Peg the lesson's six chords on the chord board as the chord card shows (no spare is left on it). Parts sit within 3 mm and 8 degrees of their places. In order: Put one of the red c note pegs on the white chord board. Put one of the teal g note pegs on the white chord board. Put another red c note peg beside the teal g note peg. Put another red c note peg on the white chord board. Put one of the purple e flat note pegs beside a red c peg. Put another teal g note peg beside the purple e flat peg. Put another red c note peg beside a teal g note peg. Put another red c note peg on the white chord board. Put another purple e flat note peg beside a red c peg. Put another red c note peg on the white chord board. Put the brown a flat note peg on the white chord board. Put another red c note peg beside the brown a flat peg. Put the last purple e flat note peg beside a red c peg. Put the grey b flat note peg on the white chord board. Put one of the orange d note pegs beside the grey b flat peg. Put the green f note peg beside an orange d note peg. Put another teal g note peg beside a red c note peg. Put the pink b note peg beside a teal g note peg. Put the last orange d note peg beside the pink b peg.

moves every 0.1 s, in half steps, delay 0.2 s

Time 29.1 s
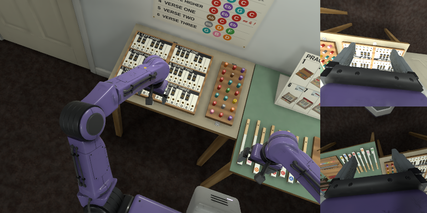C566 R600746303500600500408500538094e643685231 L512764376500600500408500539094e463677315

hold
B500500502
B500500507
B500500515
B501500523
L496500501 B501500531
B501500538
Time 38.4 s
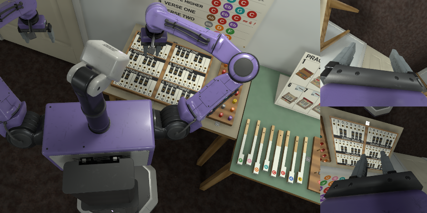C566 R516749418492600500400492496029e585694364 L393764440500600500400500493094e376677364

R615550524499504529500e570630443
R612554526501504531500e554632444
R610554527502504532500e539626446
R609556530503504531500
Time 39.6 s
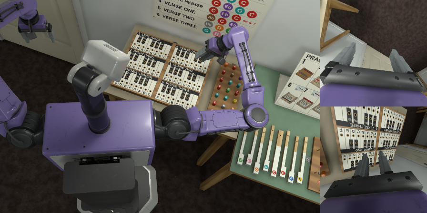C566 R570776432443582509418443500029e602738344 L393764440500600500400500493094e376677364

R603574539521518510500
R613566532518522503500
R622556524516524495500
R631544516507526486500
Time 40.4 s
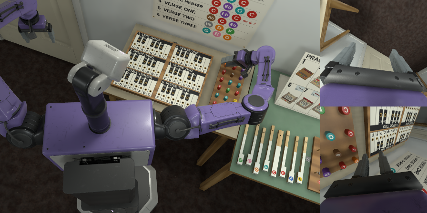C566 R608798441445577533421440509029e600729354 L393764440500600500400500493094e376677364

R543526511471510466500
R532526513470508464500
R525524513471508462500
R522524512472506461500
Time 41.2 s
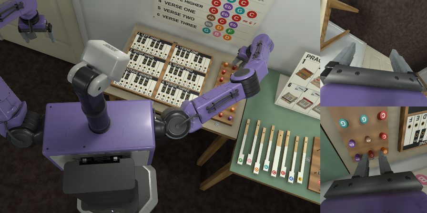C566 R623807444485598508407483532029e590721375 L393764440500600500400500493094e376677364

R507504507491500482500
R503502505
hold
hold
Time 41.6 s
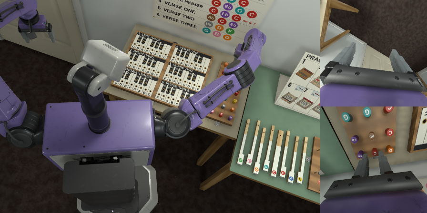C566 R624809446499600500406499534029e587719380 L393764440500600500400500493094e376677364

hold
R494504499
R489512498
R489522498
R493532500
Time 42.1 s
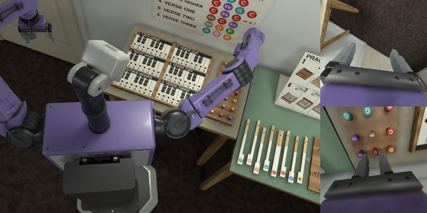C566 R624809446500600500406500534029e587719380 L393764440500600500400500493094e376677364

R498536501
R500536500
R500526500
R500518500
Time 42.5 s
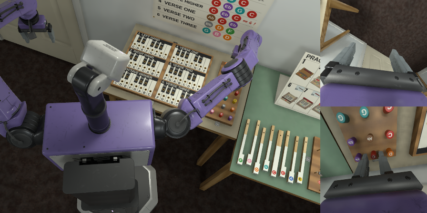C566 R623814446499600500406500534029e586722381 L393764440500600500400500493094e376677364

hold
hold
R500500500
R500500500502500499480
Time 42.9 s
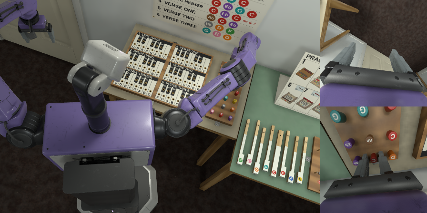C566 R623817446499600500406499534029e586724382 L393764440500600500400500493094e376677364

hold
hold
hold
hold
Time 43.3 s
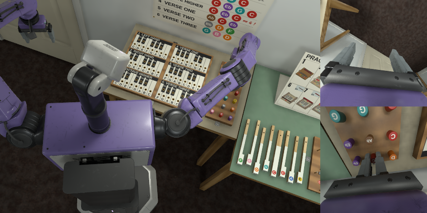C566 R623817446500600501406500534015e586723382 L393764440500600500400500493094e376677364

hold
R500484500
R497464499
R483438504
R465426508
R426438519
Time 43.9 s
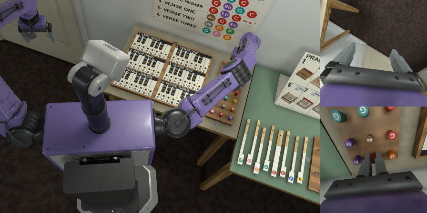C566 R623814446500600501406500534015e587720380 L393764440500600500400500493094e376677364

R396460526497500499500
R371484532
R363494535
R361500534
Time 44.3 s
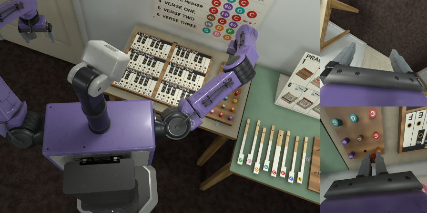C566 R610805450500600501406500534015e583709380 L393764440500600500400500493094e376677364

R362498533
R362500533
R363500535
R362500536e441488538
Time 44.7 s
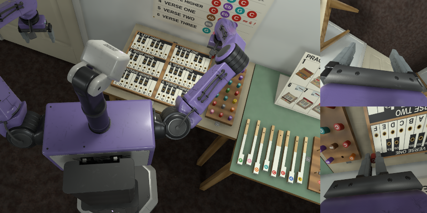C566 R584804456501600500406501534015e573703387 L393764440500600500400500493094e376677364

R362500536
R362500533
R362500533
R362500533
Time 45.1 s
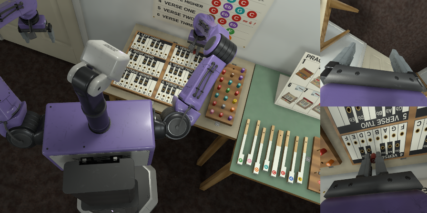C566 R563804462501600500406501534015e562701394 L393764440500600500400500493094e376677364

R362498536
R362500536
R363500535e422522531
R363500535e423530528
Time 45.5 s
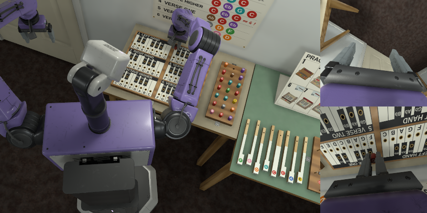C566 R539804468501600500406501534015e548703400 L393764440500600500400500493094e376677364

R363500535
R362500533
R365502534
R377516531
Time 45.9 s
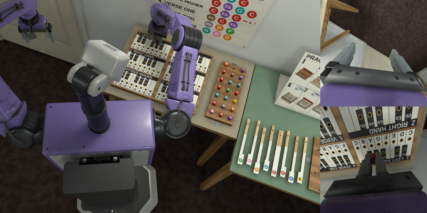C566 R515804474501600499406501534015e534708405 L393764440500600500400500493094e376677364

R396530526
R433544517
R466544510
R492532503
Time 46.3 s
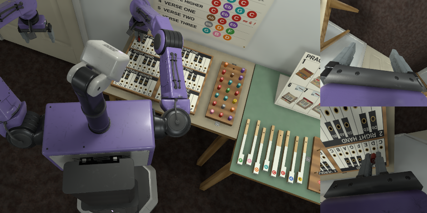C566 R495807479501600499406501534015e520720407 L393764440500600500400500493094e376677364

hold
hold
hold
hold
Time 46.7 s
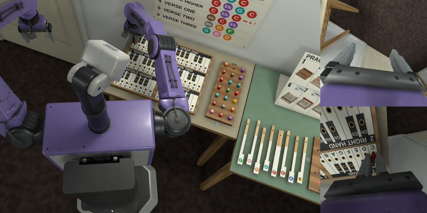C566 R492813480500600500406500534015e519724408 L393764440500600500400500493094e376677364

R501500502
R501504502
R501508502
R501510502
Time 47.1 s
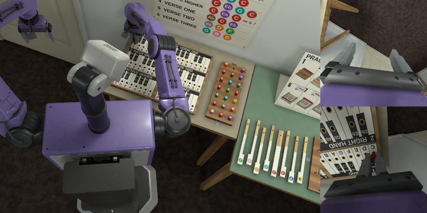C566 R492813480500600500406500534015e519724408 L393764440500600500400500493094e376677364

R501512502
R500512500
R499514498
R500512500
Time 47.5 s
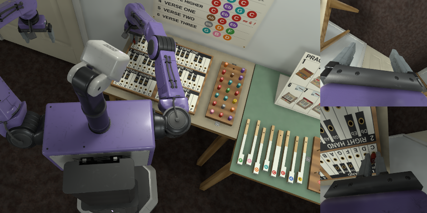C566 R492814480500600500406500534015e519726408 L393764440500600500400500493094e376677364

R500514500
R501512502
R500512500
hold
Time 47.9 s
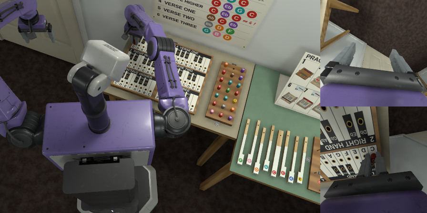C566 R492817480500600500406500534015e518728408 L393764440500600500400500493094e376677364

hold
hold
R500502500500500500514
hold
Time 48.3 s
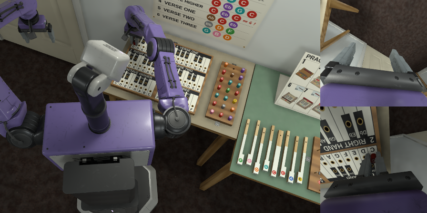C566 R492818480500600500406500534018e518728408 L393764440500600500400500493094e376677364

hold
hold
R500496500
R500484500
R504468500
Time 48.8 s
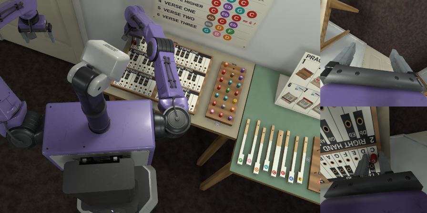C566 R492818480500600500406500534029e518729408 L393764440500600500400500493094e376677364

R521452492
R542446480
R576456466
R600474453e582414483
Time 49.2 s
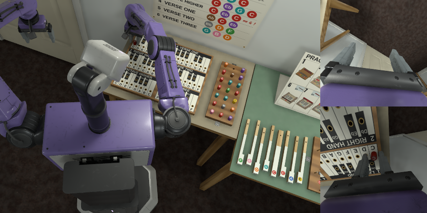C566 R494812479500600500406500534029e521720407 L393764440500600500400500493094e376677364

R618490443
R624498442
R626500441
R626500441
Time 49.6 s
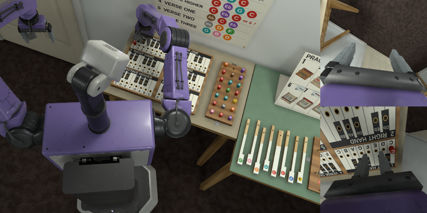C566 R513808470500600501406500534029e535706404 L393764440500600500400500493094e376677364

R626500441
R626500441
R626500441e582476457
R624500442e582482454
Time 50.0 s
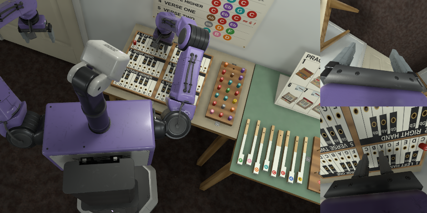C566 R532808462500600501406500534029e549698398 L393764440500600500400500493094e376677364

R624500442
R624500442
R624500442
R624500442
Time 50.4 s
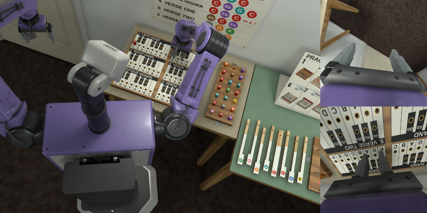C566 R557808450500600500406500534029e563695389 L393764440500600500400500493094e376677364

R625500444
R627502443e568508440
R625500444e566512439
R624500442e562516437
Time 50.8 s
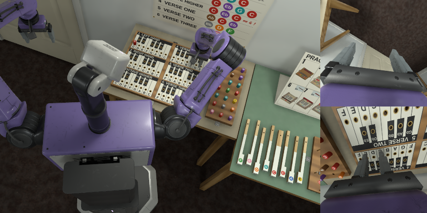C566 R575808442500600500406500534029e575695379 L393764440500600500400500493094e376677364

R624500442
R623500443
R616502447
R601506454
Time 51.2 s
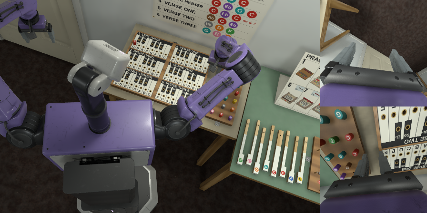C566 R597808432500600500406500534029e585698368 L393764440500600500400500493094e376677364

R574514467
R546520480
R521518489
hold
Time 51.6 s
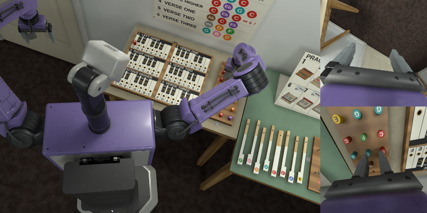C566 R614810424500600500406500534029e590702363 L393764440500600500400500493094e376677364

hold
hold
hold
hold
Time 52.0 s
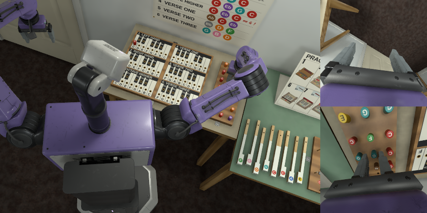C566 R615811423500600500406500534029e591703363 L393764440500600500400500493094e376677364

R499510503
R499520503e507516503
R499530503e509524504
R500530500
R500524500
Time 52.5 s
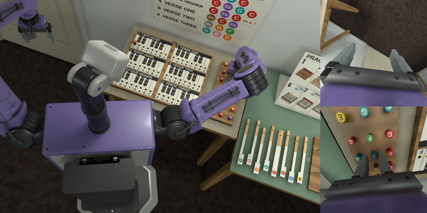C566 R615814424500600500406500534029e591705364 L393764440500600500400500493094e376677364

R500516500
R500508500
hold
hold
